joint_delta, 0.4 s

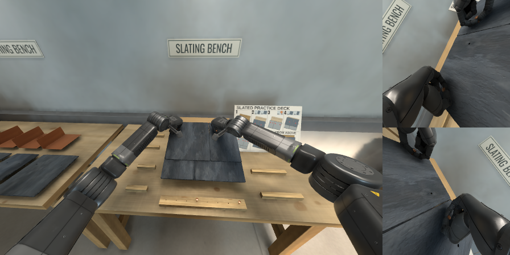R joints 87 26 -85 66 50 -35 21, 740 -105 948, 45 -4 -89, 76 53 37, 0, tips 18 37 106, 19 51 108, 6 43 68, -10 41 61, -21 41 55. L joints 70 17 -46 64 35 -54 -4, 742 126 948, 42 12 -90, -79 54 -29, 0, tips 17 -37 106, 19 -51 108, 7 -43 68, -10 -41 61, -21 -40 55. Torso joints 255. Base. Head 3 28. Camera 123 5 1366, 84 5 -54, 5 -100 0

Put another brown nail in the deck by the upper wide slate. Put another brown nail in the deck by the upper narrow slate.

R500500500499500500500504t500493500i499509500m500500501r500500501l500500501 L500500500499500500500505t500507500i499491500m500500501r500500500l501500501 B500500500 E500501
